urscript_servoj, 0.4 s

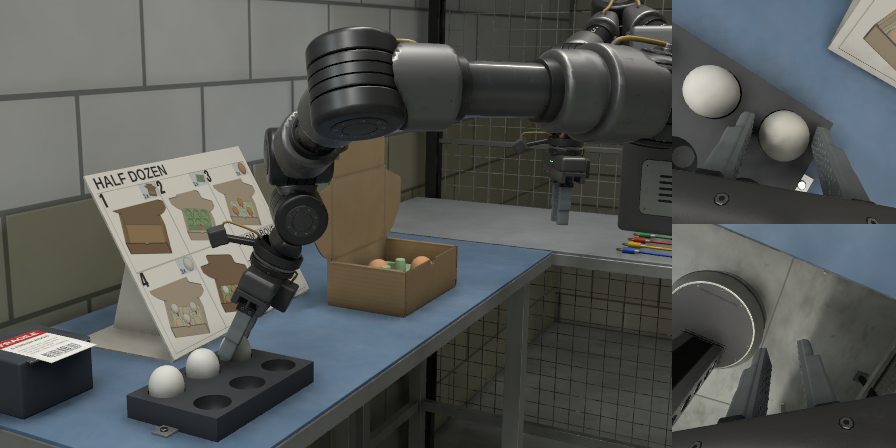R joints 113 39 -117 141 -68 0 -31, 375 -253 980, 3 2 -100, 63 -78 0, 25. L joints 100 58 -123 104 -55 -25 -23, 557 472 901, 40 19 -90, 43 -91 0, 53. Torso joints 757. Base. Camera -229 1340 1308, 57 -80 -20, -82 -58 0
servoj([1.9676, 0.6814, -2.0461, 2.4561, -1.1854, -0.0010, -0.5458]) # right
rq_move(197) # right
servoj([1.7417, 1.0118, -2.1475, 1.8073, -0.9557, -0.4341, -0.4040]) # left
rq_move(133) # left
set_torso([0.757])
set_base([0.000, 0.000, 0.0000])

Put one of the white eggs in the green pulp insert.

rq_move(161) # left
set_base([0.000, 0.000, -0.0004])
